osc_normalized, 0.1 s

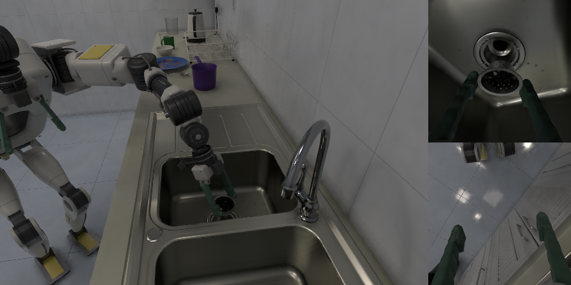R 455 18 981, -9 1 -100, 0 100 1, 124. L 893 310 742, 41 4 -91, -9 100 0, 73. Camera 1213 -142 1356, -51 65 -57, 79 61 -2

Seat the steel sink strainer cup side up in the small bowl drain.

[0.000, 0.000, 0.000, 0.000, 0.000, 0.000, -1.00, 0.000, -0.009, -0.038, 0.000, 0.000, 0.000, -0.11]
